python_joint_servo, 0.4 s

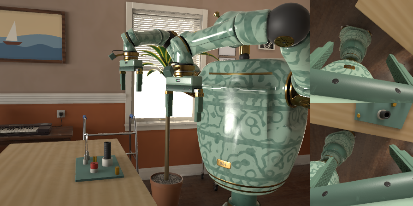R joints 26 137 -10 124 164 -95 45, 282 -398 382, 0 0 -100, 0 -100 0, 110. L joints 124 10 -97 105 148 -99 121, 349 -18 316, 0 0 -100, 0 -100 0, 110. Torso joints 383. Base. Camera 923 533 432, -64 -76 -10, -77 64 2
right.servo_j([0.448, 2.384, -0.173, 2.159, 2.860, -1.665, 0.788])
right.gripper.move(0.110)
left.servo_j([2.164, 0.180, -1.689, 1.828, 2.578, -1.722, 2.113])
left.gripper.move(0.110)
torso.move(0.383)
base.move(0.000, 0.000, 0.000)

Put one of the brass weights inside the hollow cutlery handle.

right.servo_j([0.451, 2.383, -0.176, 2.160, 2.859, -1.665, 0.787])
left.servo_j([2.165, 0.178, -1.688, 1.828, 2.578, -1.722, 2.114])
base.move(0.010, 0.003, 0.000)
